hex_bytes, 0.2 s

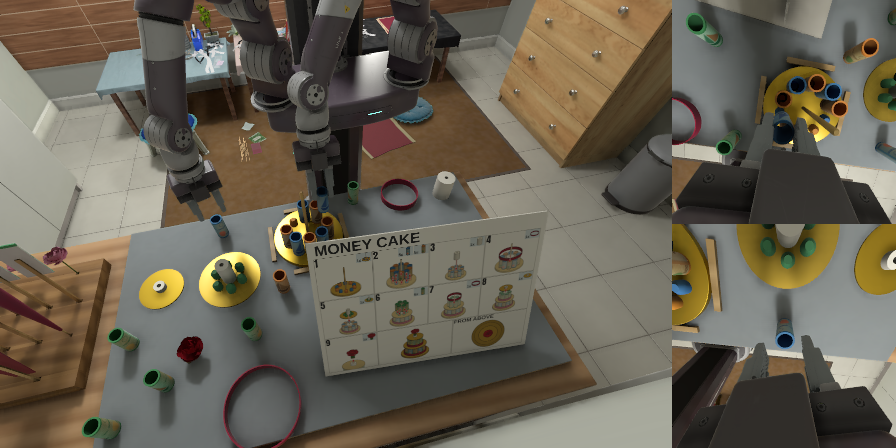R -320 600 491, 1 100 -1, -86 0 -51, 44. L -49 560 506, 7 95 -29, -98 0 -22, 27. Base. Camera 725, -2 81 59, 100 3 0

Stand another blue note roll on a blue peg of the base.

7EB81C86C80C7EF7C388E800800800800800800BBD800800800
